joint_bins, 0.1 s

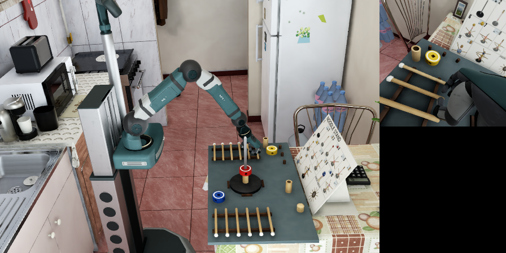R joints -19 46 102 12 33, 569 203 61, -30 25 -92, 93 -15 -34, 6, tips 18 32 106, 18 62 108, 7 44 74. Torso joints 637. Base. Camera 531 -1474 1192, -13 86 -50, 99 11 -8

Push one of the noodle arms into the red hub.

119 126 136 113 125 17 128 128 128 128 128 128 128 128 128 128 128 128 128
